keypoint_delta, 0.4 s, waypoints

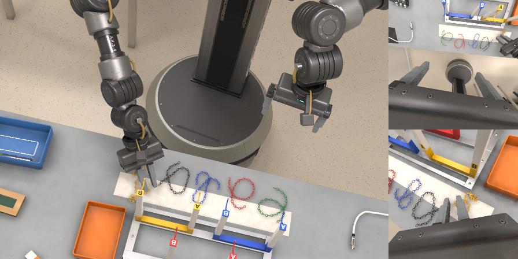R 25 1385 613, 29 79 -54, -88 0 -48, 16. L 332 1054 646, 0 100 0, -94 0 33, 110. Camera 1422, 9 86 49, 99 -11 0

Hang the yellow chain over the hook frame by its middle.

R500521499500500499500500499 L500500500
